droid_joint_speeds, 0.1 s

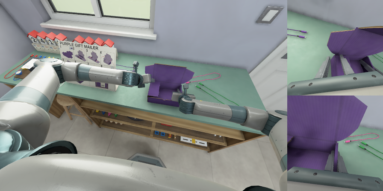R joints 56 37 -94 115 -2 -78 94, 653 -144 823, 82 1 -57, 1 -100 0, 9. L joints 69 39 -95 118 23 -60 107, 650 75 884, 65 -32 -69, 1 -90 43, 41. Torso joints 735. Base. Head 11 54. Camera 125 14 1450, 57 12 -82, 20 -98 0

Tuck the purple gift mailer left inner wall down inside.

[0.00, 0.00, 0.00, 0.00, 0.00, 0.00, 0.00, 0.95, -0.06, -0.23, -0.11, -0.07, -0.24, -0.43, -0.04, 0.68, 0.000, 0.000, 0.000, 0.00, 0.00, 0.00]
